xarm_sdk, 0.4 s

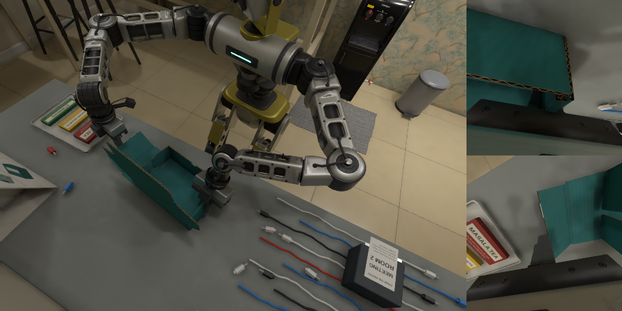R 481 -221 914, 0 -1 -100, 4 100 -1, 0. L 489 146 871, 48 -1 -88, 3 100 0, 10. Base. Camera 684 328 1579, -49 -26 -83, -57 82 8
right.set_servo_cartesian([481.4, -221.1, 914.0, -179.7, -0.2, 177.7])
right.set_gripper_position(0)
left.set_servo_cartesian([489.3, 146.5, 870.6, 180.0, 28.7, 178.5])
left.set_gripper_position(74)
base.move(0.0, 0.0, 0.0)

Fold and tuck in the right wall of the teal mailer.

right.set_servo_cartesian([484.8, -195.8, 932.4, -180.3, -0.3, 178.0])
left.set_servo_cartesian([489.8, 147.5, 845.3, 180.0, 29.8, 178.5])
left.set_gripper_position(66)
